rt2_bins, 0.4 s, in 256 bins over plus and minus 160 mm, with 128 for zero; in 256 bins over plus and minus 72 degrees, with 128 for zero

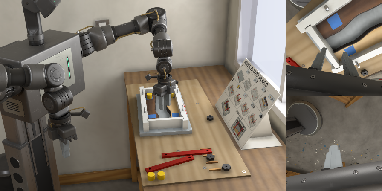R 404 -290 1137, 0 0 -100, 93 -36 0, 0. L 448 363 1014, 0 0 -100, 19 98 0, 41. Base. Camera 1200 -1096 1904, -46 77 -45, 87 50 -4

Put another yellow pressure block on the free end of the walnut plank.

0 128 128 128 128 128 128 254 153 44 121 128 128 69 161 128 128 128
